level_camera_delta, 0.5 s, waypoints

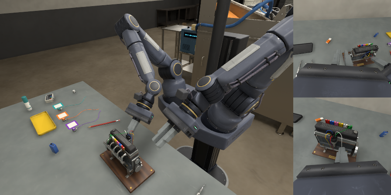R -91 497 504, -48 60 -64, -85 -16 50, 0. L 23 389 360, -73 58 -38, -46 0 89, 13. Base. Camera 1461, -2 54 84, 100 3 0

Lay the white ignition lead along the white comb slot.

R490470518520454518501 L500500500 B500500500
